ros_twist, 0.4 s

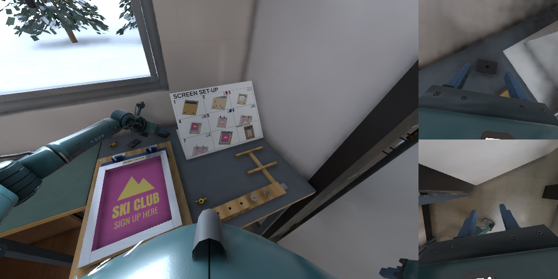R 120 -489 -9, 16 -19 -97, -77 -64 -1, 50. L 664 260 56, 61 -25 -75, -37 -93 1, 76. Base. Head 0 43. Camera 112 0 507, 73 0 -68, 0 -100 0

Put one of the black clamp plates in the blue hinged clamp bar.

right_twist: {linear: {x: 0.000, y: 0.000, z: 0.000}, angular: {x: 0.00, y: 0.00, z: 0.00}}
right_gripper: {position: 0.050}
left_twist: {linear: {x: 0.030, y: -0.013, z: -0.028}, angular: {x: 0.02, y: -0.02, z: 0.00}}
left_gripper: {position: 0.076}
cmd_vel: {linear: {x: 0.000, y: 0.000}, angular: {z: 0.000}}
head: {pan: 0.00, tilt: 0.00}
